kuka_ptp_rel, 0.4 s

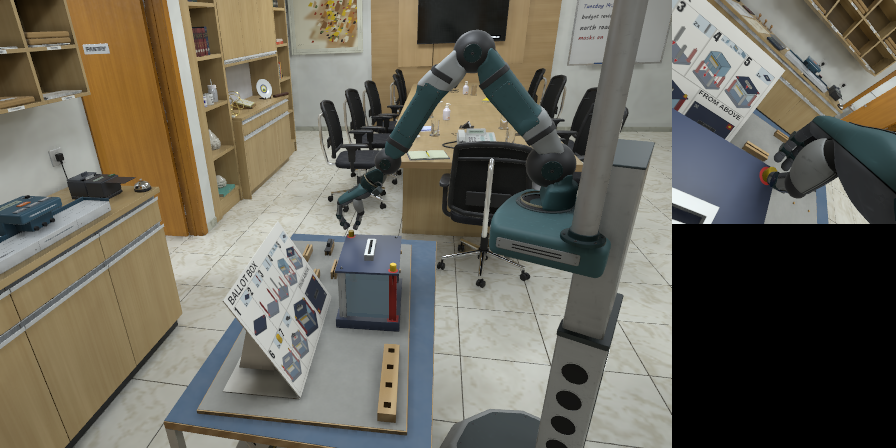R joints -17 31 118 -7 0, 567 168 238, 0 0 -100, 96 28 0, 14, tips 15 32 124, 21 61 125, 4 59 125. Torso joints 817. Base. Camera -161 1187 807, 56 -72 -41, -80 -59 -4

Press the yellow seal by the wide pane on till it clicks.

PTP_REL {A1 0.04, A2 -0.15, A3 0.14, A4 0.01, A5 -0.03}
GRIP(1.4)
SET_thumb({thumb_x 0.2, thumb_y 4.5, thumb_z 0.0})
SET_index({index_x 0.0, index_y -4.8, index_z 0.1})
SET_middle({middle_x 0.0, middle_y -7.1, middle_z 0.1})
